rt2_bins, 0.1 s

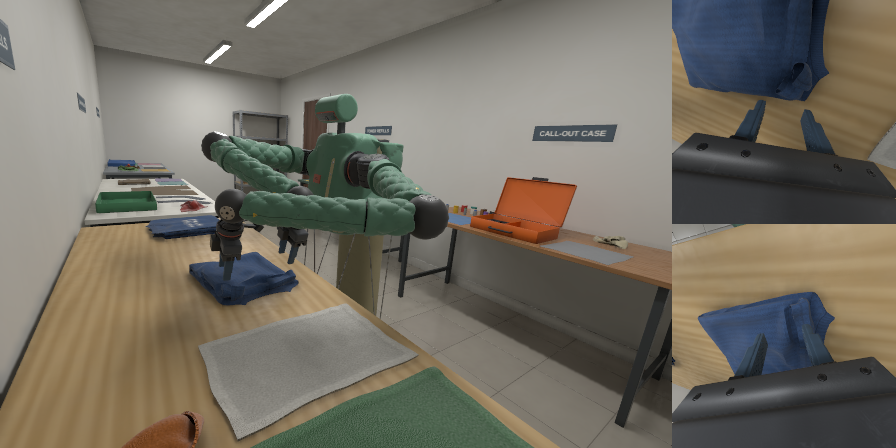R 541 302 905, 0 -33 -94, 0 94 -33, 50. L 756 315 907, -1 -33 -94, 20 93 -32, 50. Base. Camera 1086 1147 1264, -65 -72 -24, -75 66 6

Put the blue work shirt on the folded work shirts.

0 128 124 131 133 126 128 140 128 125 132 134 124 117 138 128 128 128
